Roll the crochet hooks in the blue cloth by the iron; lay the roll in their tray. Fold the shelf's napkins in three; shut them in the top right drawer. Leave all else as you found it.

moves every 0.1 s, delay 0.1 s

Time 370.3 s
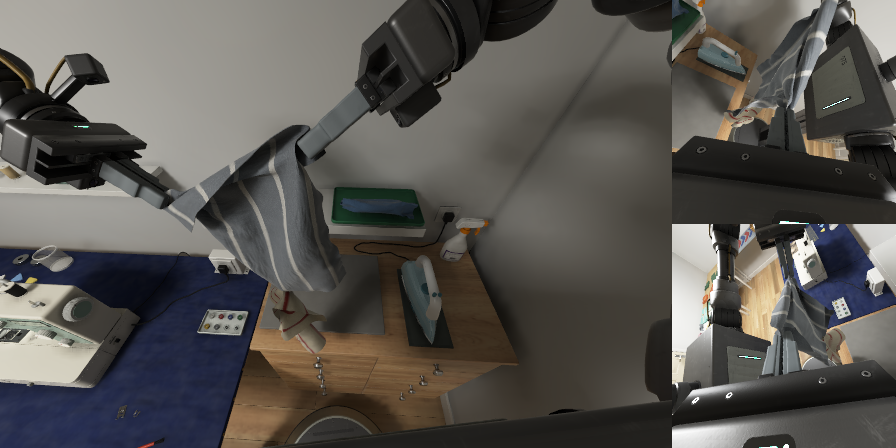C545 R492528302423559478506541591002e606512315 L445546305580553471494459409002e350527268 E495545

R504525486496499498500 L500518485496501502500
R504529486496499498500 L500522487496501502500
R504531488496498498500 L501527489496501502500
R504532491496498498500 L501529491497501502500
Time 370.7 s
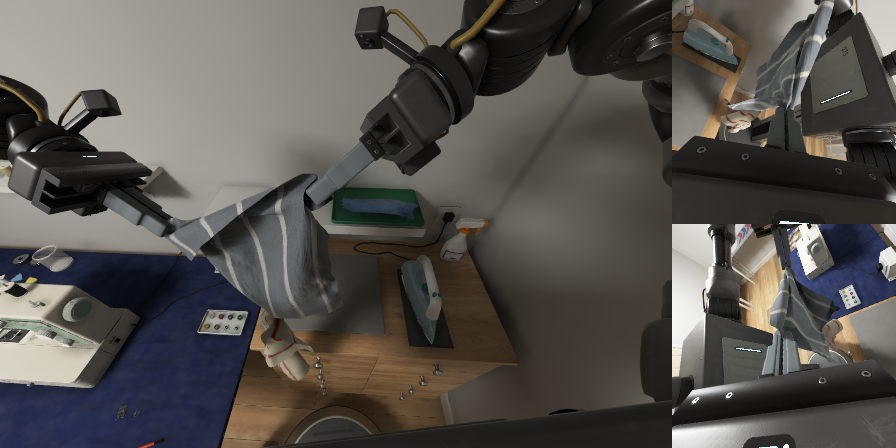C545 R493540297425560473506546589002e607519318 L445555300578553467494453412002e349531267 E495545

R504531495496499498500 L501529494497501502500
R504531497497499498500e503515504 L501527497498501502500
R503531498499499498500 L501527498499501502500
R502530499500499498500 L501526499500501503500
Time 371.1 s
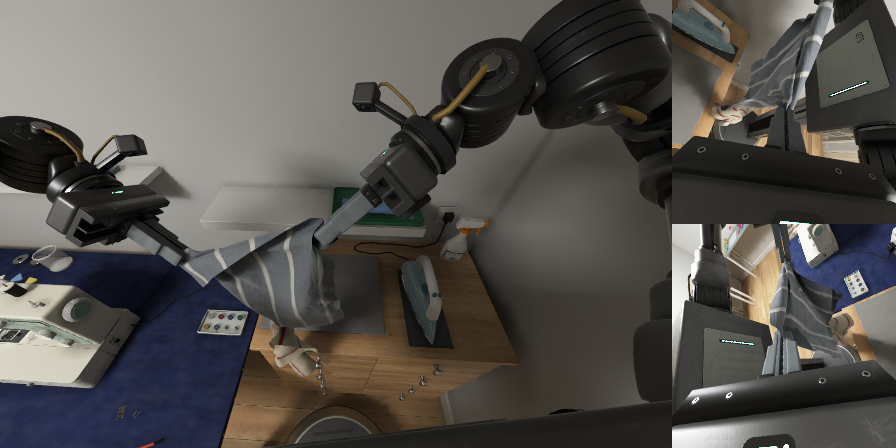C545 R494552295426561470505549587002e608525320 L445566298577553464494451413002e349534267 E495545

R502529499500498498500 L501527499501501503500
R502529500501499498500 L501527500501501502500
R502530500501499497500 L501528500501501502500e503504506
R502530500501499497500 L501529500501501503500e503503507
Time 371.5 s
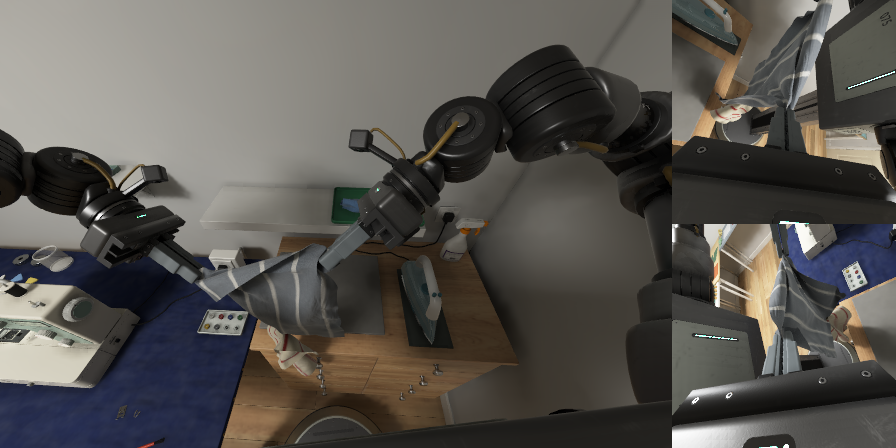C545 R495564295429563469505549587002e607531322 L446577298575556464495451413002e349537270 E495545

R502530500500499498500 L501530500501502503500e503505509
R502530499501499498500 L501530500501502502500e504507510
R502530500501498498500 L501530500501501502500
R501528500501498498500 L500529500501501502500
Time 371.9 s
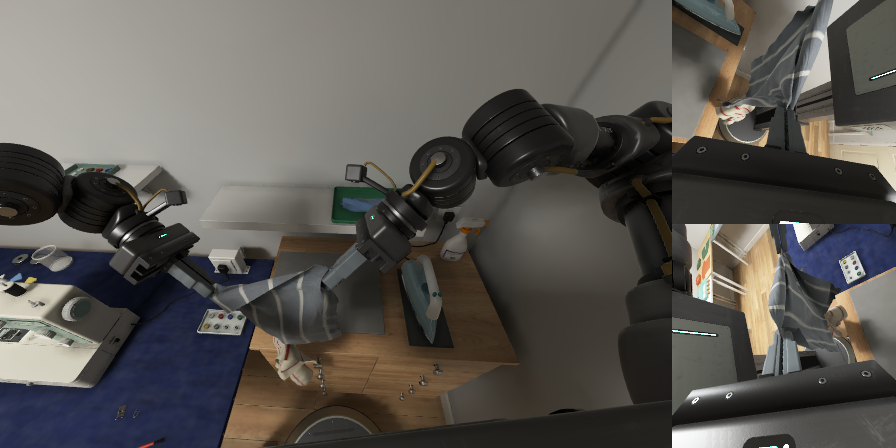C545 R496578295432566468505547588002e605539325 L446591298572559463494452412002e351540275 E495545

R501524500500499498500 L500525500501501502500
R501517500 L500518500
R501509500500500499500 L500509500
hold
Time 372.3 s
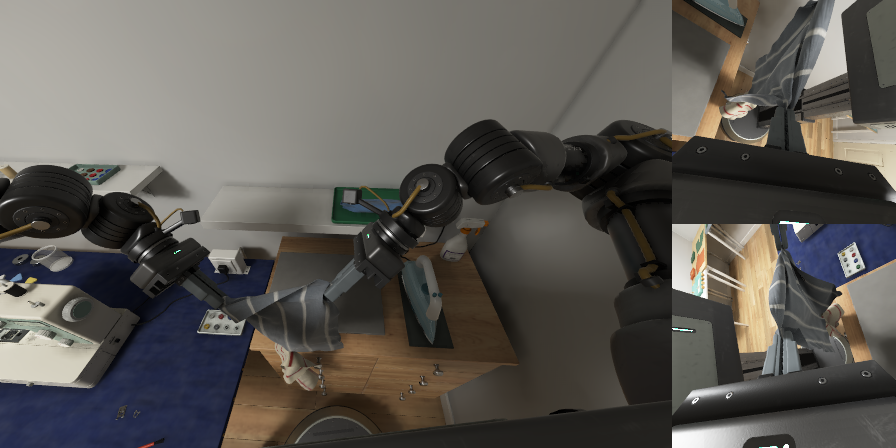C545 R496586295434567468505547588002e604544326 L447599298570561463494453412002e352543277 E495545

hold
L500500499500500501500
hold
R500500500
